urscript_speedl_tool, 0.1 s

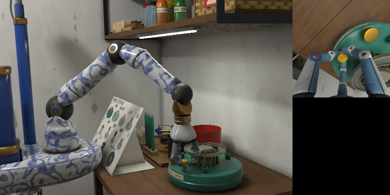R 123 405 1144, 2 100 5, 74 -5 68, 21, tips 0 -15 143, 19 0 145, -14 16 145. Base. Camera 500, 0 14 99, 100 3 0

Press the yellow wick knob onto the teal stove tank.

speedl(in_tool([0.000, 0.000, 0.000, 0.00, 0.00, 0.00]), a=5)
rq_move(216)
set_thumb([0.000, 0.000, 0.000])
set_index([0.000, 0.000, 0.000])
set_middle([0.000, 0.000, 0.000])
set_base([0.000, 0.000, 0.00])
